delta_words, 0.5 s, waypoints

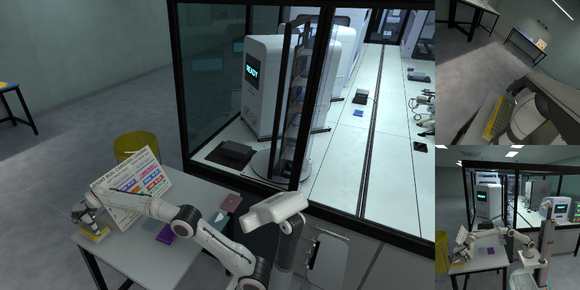R -652 1013 870, -4 100 2, -86 -4 51, 127, tips 21 -7 177, 34 142 178, 9 141 178, -14 60 83, -31 57 76. Base. Camera 1094, 0 53 85, 100 1 0

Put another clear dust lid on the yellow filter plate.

R left 2 down 11 near 2 tipaway 0 close 15t500505501i500500500m500496500r500500500l501500501 B500500500
